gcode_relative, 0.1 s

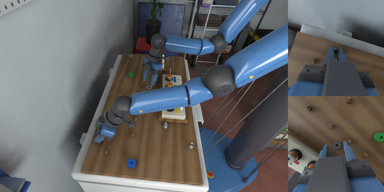R 571 -54 69, 16 18 -97, 75 -66 0, 48. L 754 308 37, 52 6 -85, 12 -99 0, 16. Base. Camera 541 684 654, 5 -72 -69, -100 -10 2

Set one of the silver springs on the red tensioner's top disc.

T2 G91 G1 X-1.1 Y-1.2 Z3.3 A0.0 B0.0 C0.0 S11.9
